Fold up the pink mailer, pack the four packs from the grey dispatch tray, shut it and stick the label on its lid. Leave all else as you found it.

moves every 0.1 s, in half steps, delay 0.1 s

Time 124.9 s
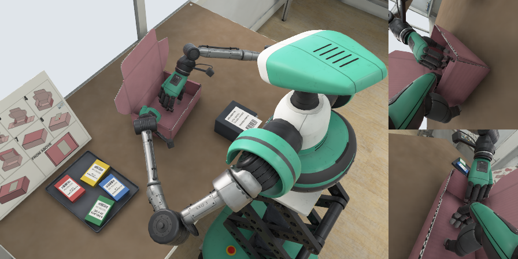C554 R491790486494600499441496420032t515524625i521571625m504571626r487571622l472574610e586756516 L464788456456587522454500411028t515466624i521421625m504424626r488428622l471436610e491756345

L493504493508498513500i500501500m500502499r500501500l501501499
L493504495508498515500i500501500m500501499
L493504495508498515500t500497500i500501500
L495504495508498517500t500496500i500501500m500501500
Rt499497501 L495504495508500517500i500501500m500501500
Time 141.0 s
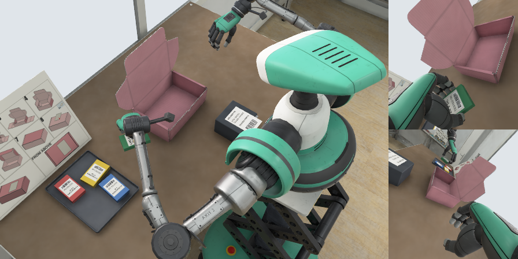C554 R537765545483598488421480442033t515523625i521571625m504571626r487571622l472574610e633742528 L465762434500600499526500404050t516485624i521420625m504420625r487421622l472424609e489742336

L566486613502550500500
L566486613502550500500
L565488611502550498500
L563486611502550498500
L564486613502550500500
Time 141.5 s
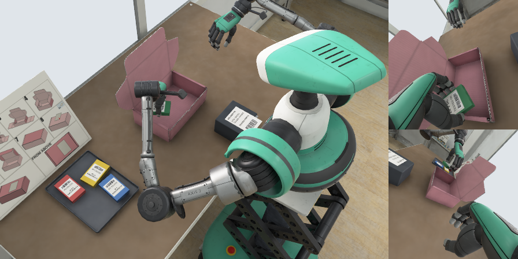C554 R538765545483598488421480442033t515523625i521571625m504571626r487571622l472574610e633742528 L483759464500600500480500402050t516485624i521420625m504420625r487421622l472424609e482750371

L561488612502548500500
L550506599502542500500
L532522581502532500500
L515518545502518500500
L504506514
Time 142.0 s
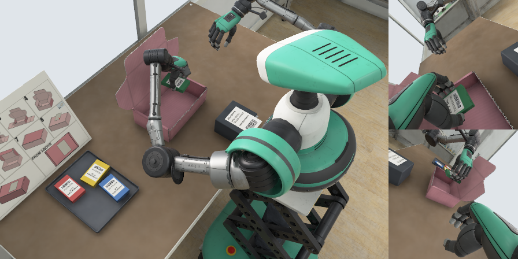C554 R538765545483598488421479442033t515523625i521571625m504571626r487571622l472574610e633742528 L496760490500600499444499417050t516485624i521420625m504420625r487421622l472424609e485747396

hold
hold
hold
hold
L500540500
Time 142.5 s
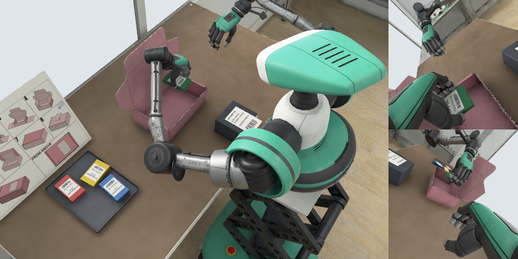C554 R538765545483598488421479442033t515523625i521571625m504571626r487571622l472574610e633742528 L496761490500600500444500417050t516485624i521420625m504420625r487421622l472424609e485747396

L500580498
L500600496
L500594498
L500580498e510526483
L502562498
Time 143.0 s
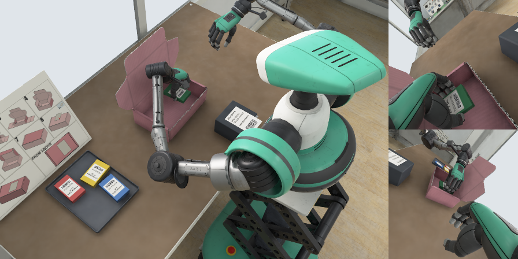C554 R538765545483598488421479442033t515523625i521571625m504571626r487571622l472574610e633742528 L496782490500600500444500417050t516485624i521420625m504420625r487421622l472424609e489757391

L502542498
L502528500
L500514500
hold
hold
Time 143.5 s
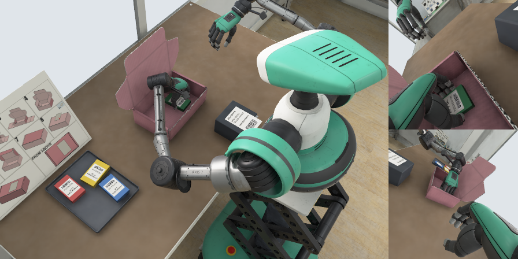C554 R538765545483598488421479442033t515523625i521571625m504571626r487571622l472574610e633742528 L496790490500600501444501417050t516486624i521420625m504421625r487421622l472424609e490759390

hold
L500506498498500500500t500484498i500508500m500504500r501502500
Lt500499500i500500501m500500501r500500501
Lt500501500i500499500m500499500r500499500l500499500
Lt500502500i500499500m500499500r500499500l500498500
Lt500502500i500498500m500498500r500498499l500497500
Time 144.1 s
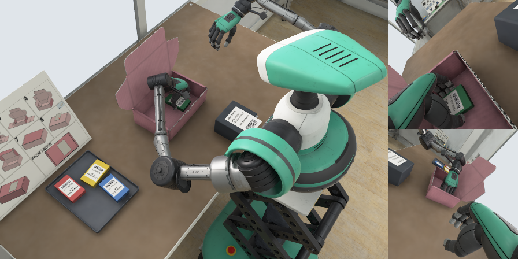C554 R538765545483598488421479442033t515523625i521571625m504571626r487571622l472574610e633742528 L496790490500600500444500417054t516488624i521419626m504419625r488420622l472423609e490759390

Lt500502500i500497500m500497500r500497500l500496500
L500504500t500508500i500491500m500492500r500492500l500488500
Lt500507500i500489499m500492500r500492500
Lt500505500i499488499m500492500
Lt500501500i499491499m500494500r500498500l501499499
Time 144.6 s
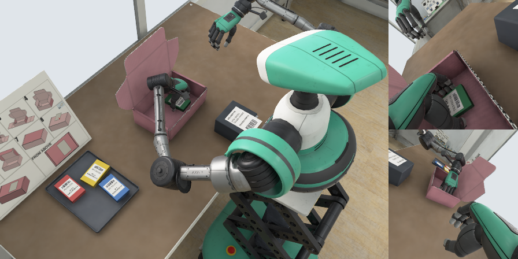C554 R538765545483598488421479442033t515523625i521571625m504571626r487571622l472574610e633742528 L496790490500600500444500417070t515496624i521408625m504413625r488411622l472411609e490759390

L500492500i500501500
L500472500i500505501m499494501
L500442502m499499501
L502416502m500504500l499496499
L500400500i500501500
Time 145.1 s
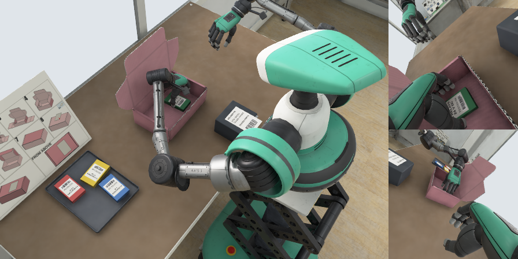C554 R538765545483598488421479442033t515523625i521571625m504571626r487571622l472574610e633742528 L496779490500600500444500417071t515496624i521411626m504408626r488411622l474412610e488755392

L500394496
L487412475
L469444439500502500500
L451474409500504500500
L445496394e483502409
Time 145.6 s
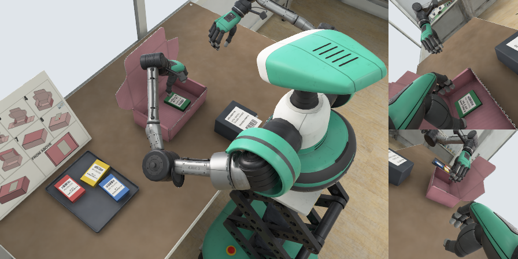C554 R538765545483598488421479442033t515523625i521571625m504571626r487571622l472574610e633742528 L490760479499600500443500418070t515496624i521411626m504411625r488411622l473409609e483749386

L443508390500504498500e489502403
L443512390498504498500
L443512390498504500500
L443512388498504500500
L443512388498504498500
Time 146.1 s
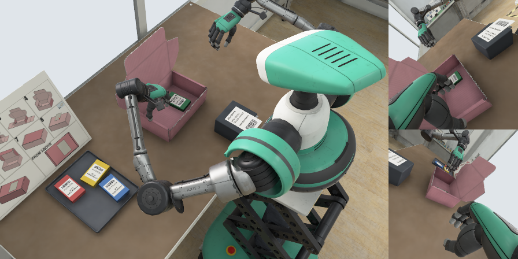C554 R538765545483598488421479442033t515523625i521571625m504571626r487571622l472574610e633742528 L475763450499600501440500420070t515496624i521411626m504411625r488411622l473409609e483749360

L441512388498504498500
L441512390498504500500
L443512390498504500500
L443512388500504500500
L443512388500506500500
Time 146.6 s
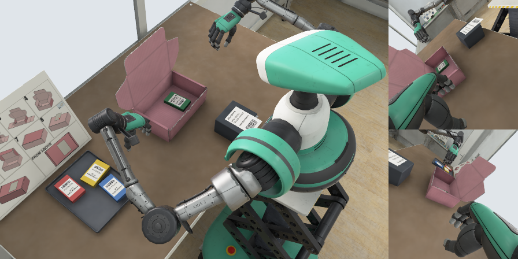C554 R538765545483598488421479442033t515523625i521571625m504571626r487571622l472574610e633742528 L459766420500600501438500422070t515496624i521411626m504411625r488411622l473409609e488744340

L443510390e516468452
L443510390498504500500e515468460
L451524405498504500500e513476470
L464550432
L479554462
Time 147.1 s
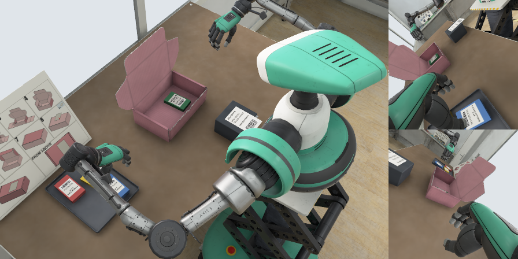C554 R538765545483598488421479442033t515523625i521571625m504571626r487571622l472574610e633742528 L445773395500600501435500424070t515496624i521411626m504411625r488411622l473409609e492738330

L492528485
hold
hold
L500500500
hold
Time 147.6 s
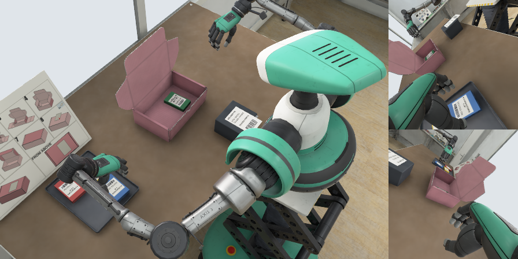C554 R538765545483598488421479442033t515523625i521571625m504571626r487571622l472574610e633742528 L444776393500600500435500424070t515496624i521411626m504411625r488411622l473409609e492738329

L500508500t500498500r500502500l500501500
L500522500500502500500t500491500i500504500m500502500
L498534500t500498500i500501500m500501500
L498538500t500491500i500505500m500504500
L498536500t500503500i500499500m500501500
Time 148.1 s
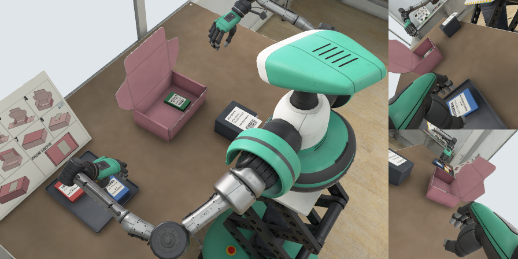C554 R538765545483598488421479442033t515523625i521571625m504571626r487571622l472574610e633742528 L444783393500600500434500425062t515490625i521414626m504413625r488412622l473410609e492740330

L500532498i500499500
L500528498
L500526500
L500520500
L500510500
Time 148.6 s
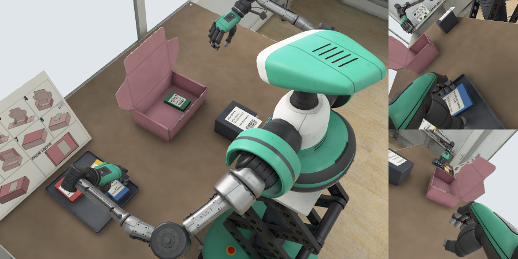C554 R538765545483598488421479442033t515523625i521571625m504571626r487571622l472574610e633742528 L444790393500600500434500425065t515493625i521413626m504413625r488412622l473410609e493743330

hold
hold
Lt500496500i500504500m500505500r500505500l500507501
hold
Lt500496500i500504500m500505500r500505500
Lt500496500i500505500m500505500r500505500l500504500
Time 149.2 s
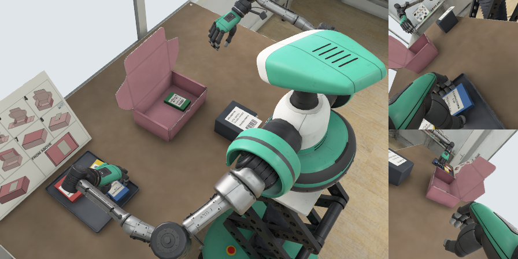C554 R538765545483598488421479442033t515523625i521571625m504571626r487571622l472574610e633742528 L444790393500600500434500425058t515489625i521415626m504417625r488417622l473417610e493743330

Lt500496500m500505500r500505500
Lt500496500i500505500m500505500r500505500l500503500
Lt499501500i500505500m500499500r500500499l499503500
Li500505500r500499500l499503500
Li500505500l500503500
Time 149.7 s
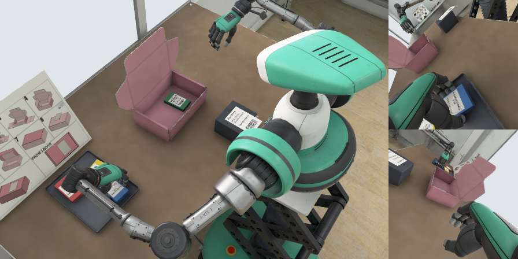C554 R538765545483598488421479442033t515523625i521571625m504571626r487571622l472574610e633742528 L444790393500600500434500425055t515490625i521420626m504419625r488420621l472422609e493743330

Li500505500l500504500
Lt501489499m500503499r500501500l500501500
Lt502478497i500510499m500506499r500503500l500499500
Lt502469494i500515498m500508499r500504499
Lt502472494i500516497r500504499
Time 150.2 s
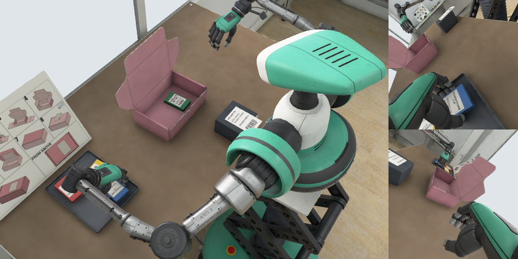C554 R538765545483598488421479442033t515523625i521571625m504571626r487571622l472574610e633742528 L444790393500600500434500425051t516486624i521421626m504420625r487421622l473423610e493743330

Lt501471494i500519497m500510499r500504499l500502500
L500494500m500510498
L500482500
L500454500
L502422500
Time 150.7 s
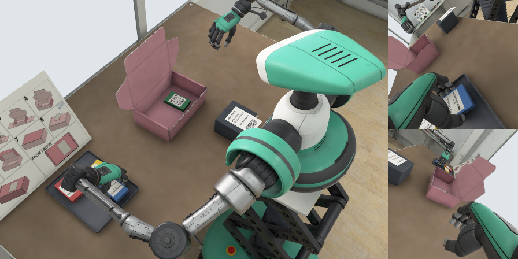C554 R537765545483598488421479442033t515523625i521571625m504571626r487571622l472574610e633742528 L444786393500600500434500425050t516486624i521421626m504421625r487421621l473425610e493741330

L510406517
L525414545500498500500
L539436574500496498500
L550460597500496498500
L557476610500496500500e481518543
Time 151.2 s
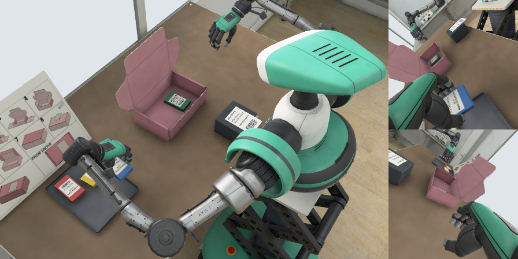C554 R538765545483598488421479442033t515523625i521571625m504571626r487571622l472574610e633742528 L451767407500600500436500423050t516486625i521421626m504421625r487421621l473425610e489741335

L560480614500494500500
L559480612502494500500
L559480612502494500500
L559480612502494500500
L558480614502494500500
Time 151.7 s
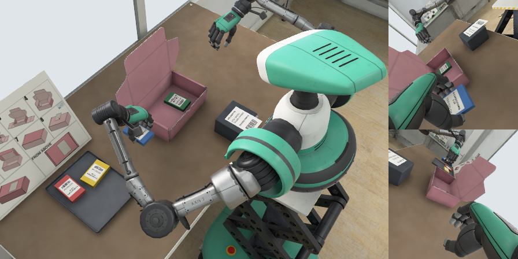C554 R538765545483598488421479442033t515523625i521571625m504571626r487571622l472574610e633741528 L468762437500600499440499420050t516486625i521421626m504421625r487421621l473425610e484747352

L558480614502494500500
L559480612502494500500
L553492605
L537512594500496502500
L520520566
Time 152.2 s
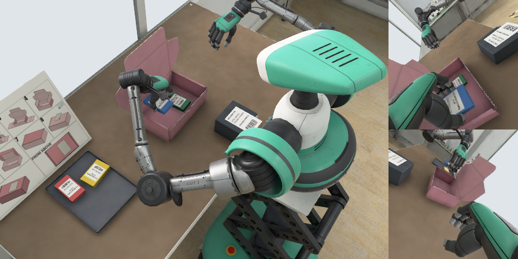C554 R538765545483598488421479442033t515523625i521571625m504571626r487571622l472574610e633741528 L482759466500600499443499418050t516486625i521421626m504421625r487421621l473425610e482748375

L505512530502498500500
hold
hold
hold
hold
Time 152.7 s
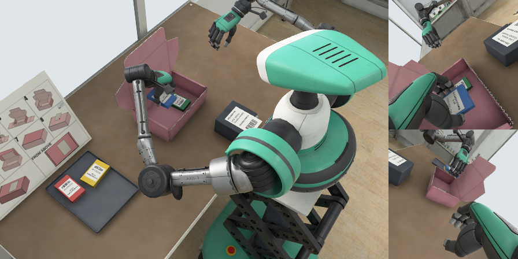C554 R538765545483598488421479442033t515523625i521571625m504571626r487571622l472574610e633741528 L482761469500600500444500417050t516486625i521421626m504421625r487421621l473425610e482749378

L500540502e502512486
L500580502
L500600498t500470493m501509498
L502594500
L502580500
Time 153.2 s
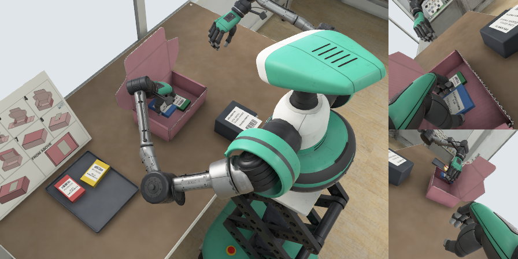C554 R538765545483598488421479442033t515523625i521571625m504571626r487571622l472574610e633742528 L483779470500600500444500417050t515486624i521421626m504421625r487421621l473425610e485756374

L502560500
L500542500
L500528500
L500514498
L500504498
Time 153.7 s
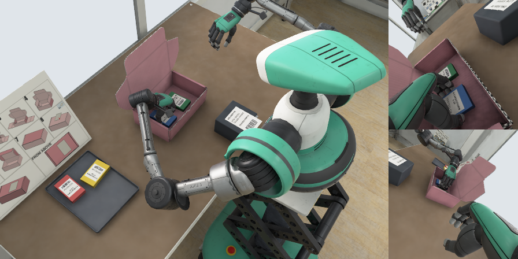C554 R538765545483598488421479442033t515523625i521571625m504571626r487571622l472574610e633742528 L483790470500600500444500417050t515486624i521421626m505421625r487421621l473425610e487759373

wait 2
Lt500485498i499509499m500505499r500502500
Lt500499500i500501500m500501500r500501500
Lt500501500i500499500m500499500r500499500l500499500
L500502500t500501500i500498500m500498500r500498500l500498500
Lt500501500i500497500m500497500r500497500l500497500
Lt500501500i500496500m500497500r500496500l500496500
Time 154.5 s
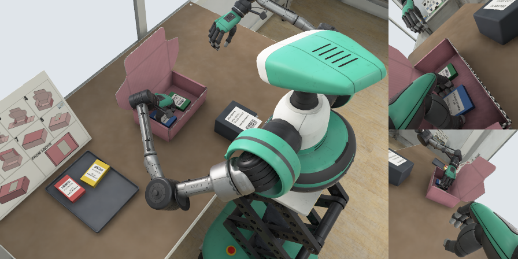C554 R538765545483598488421479442033t515523625i521571625m504571626r487571622l472574610e633742528 L483790470500600500444500417055t515490624i521421626m504420625r487420621l473424610e487759372

Lt500507500i500490500m500492500r500492500l500488500
Li500488500l500490500
Lt500504500i500488499
Li500492499l500497499
L500490500i500499500
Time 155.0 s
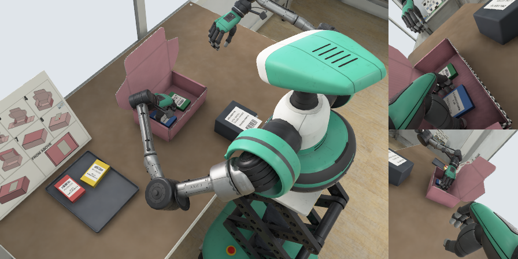C554 R538765545483598488421479442033t515523625i521571625m504571626r487571622l472574610e633742528 L483790470500600500444500417071t515496625i521408625m504413625r487412621l473412609e487759372

L500470500i500504501m499497501
L500438500i500505500m499499500
L500412500t500499500
L500396498500498500500m500501500
L497392494500496500500
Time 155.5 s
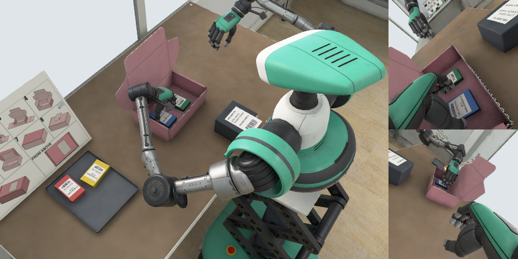C554 R538765545483598488421479442033t515523625i521571625m504571626r487571622l472574610e633742528 L483776470500600500444500417069t515495625i521411625m504411625r487411621l472409609e484754375

L485408478500484500500
L466442452500466500500e488474451
L452472431500454500500e497482420
L447490424500450500500
L449498425500450500500
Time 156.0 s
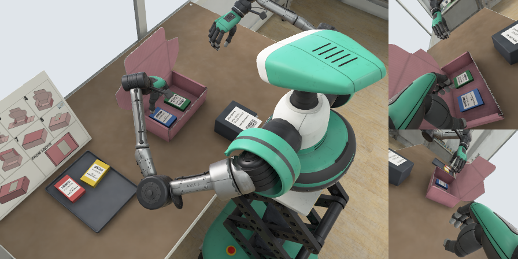C554 R538765545483598488421479442033t515523625i521571625m504571626r487571622l472574610e633741528 L475759459499600500468500405069t515495624i521411625m504412626r487411621l472409609e482748361

L449502427500450500500
L447502428498448500500
L445502428498448500500
L444506432500450500500
L442510434500450500500
